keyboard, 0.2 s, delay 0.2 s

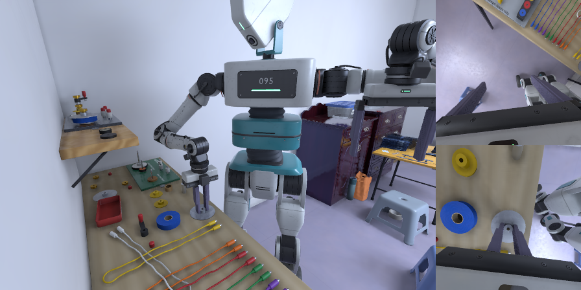R -77 497 706, 0 100 0, 87 0 50, 24. L 412 197 490, 0 100 0, -96 0 28, 128. Base. Camera 515, -1 32 95, 100 3 0

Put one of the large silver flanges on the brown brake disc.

R> a4 r14 w1 e2 x9
